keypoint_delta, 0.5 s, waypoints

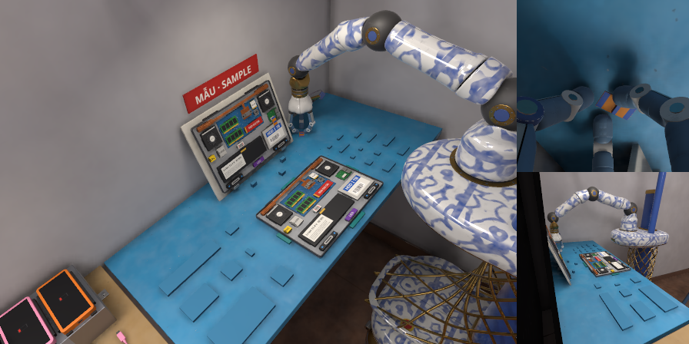R 76 760 1067, 0 100 0, -12 0 -99, 21, tips 0 -18 147, 16 9 147, -16 9 147. Base. Camera 775, -8 67 74, 99 12 0

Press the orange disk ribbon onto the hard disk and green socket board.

R500501500499499486502499514t500510500i495498500m504498500 B500500500
